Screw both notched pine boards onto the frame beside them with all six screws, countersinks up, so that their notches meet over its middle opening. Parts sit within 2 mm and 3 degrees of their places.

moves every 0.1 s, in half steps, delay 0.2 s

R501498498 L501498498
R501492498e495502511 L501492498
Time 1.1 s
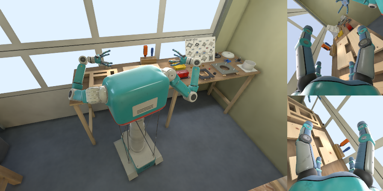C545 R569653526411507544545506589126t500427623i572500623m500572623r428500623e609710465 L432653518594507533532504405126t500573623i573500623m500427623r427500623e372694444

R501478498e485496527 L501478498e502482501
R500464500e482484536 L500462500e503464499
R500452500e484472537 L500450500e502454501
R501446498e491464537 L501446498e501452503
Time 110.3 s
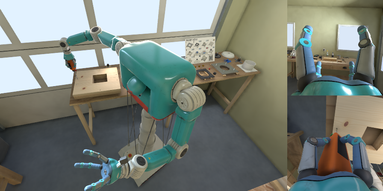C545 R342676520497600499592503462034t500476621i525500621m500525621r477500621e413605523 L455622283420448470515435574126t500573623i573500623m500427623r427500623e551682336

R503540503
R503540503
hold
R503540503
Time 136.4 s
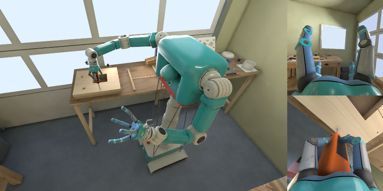C545 R407677480497600499599503517034t500476622i525500620m500524621r477500621e464619527 L476622331415448493534435568126t500573623i573500623m500427623r427500623e583682355

hold
hold
R504540508
R504542508
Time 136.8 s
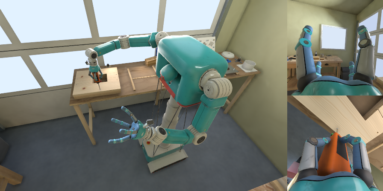C545 R407677480497600499599503517034t500476622i525500621m500524621r477500621e464620527 L476622331415448493534435568126t500573623i573500623m500427623r427500623e583682355

hold
hold
R502522507
R502500507501504498500
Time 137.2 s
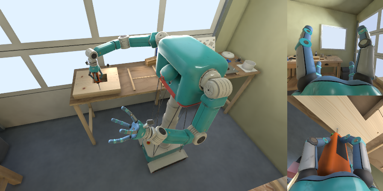C545 R407677480497600499598503517034t500476622i525500620m500524621r476500621e464620527 L477622331415448493534435568126t500573623i573500623m500427623r427500623e583682355

R503474509
R510452516
R520448538497510501500
R530466566497516501500
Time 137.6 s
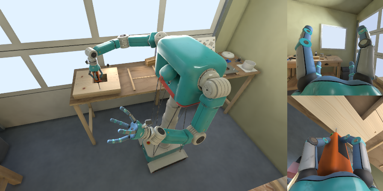C545 R407674481498600500599502516035t500476622i525500621m500525621r477500621e464619528 L475623331415448493534435568126t500573623i573500623m500427623r427500623e583682355

R536486587500518500500
R539494592501518498500i458500468m500458468
R543494591499520497500
R547494592498522499500
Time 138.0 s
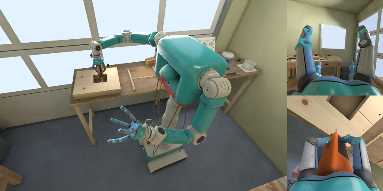C545 R414669496497600499600503505034t500476622i525500621m500525621r477500621e470614542 L475622331415448493534435568126t500573623i573500623m500427623r427500623e583682355

R549494593500524500500
R549496591500524500500
R550496589500524500500
R552496589501524498500
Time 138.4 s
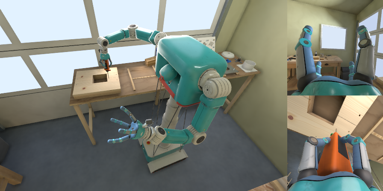C545 R423669516498600499599502488034t500476622i525500621m500525621r477500621e481609558 L475622331415448493534435568126t500573623i573500623m500427623r427500623e583682355

R552494589500524500500
R547494584500524500500
R539494569500522500500
R530496551500516500500
